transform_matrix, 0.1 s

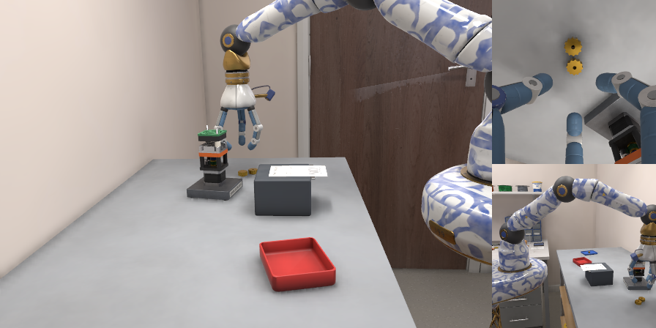R 444 -450 88, 0 1 -100, 36 93 1, 49, tips 0 -33 146, 29 17 147, -27 16 147. Base. Camera 699 593 322, -24 -94 -26, -97 26 -4
matrix: -0.932 0.362 0.002 0.444 0.362 0.932 0.013 -0.450 0.002 0.013 -1.000 0.088; gripper: 0.049; thumb: 0.000 -0.033 0.146; index: 0.029 0.017 0.147; middle: -0.027 0.016 0.147
base: 0.000 0.000 0.000

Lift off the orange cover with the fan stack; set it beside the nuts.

matrix: -0.859 0.512 0.001 0.447 0.512 0.859 0.015 -0.445 0.007 0.014 -1.000 0.142; gripper: 0.070; thumb: 0.000 -0.043 0.146; index: 0.038 0.022 0.147; middle: -0.037 0.021 0.147
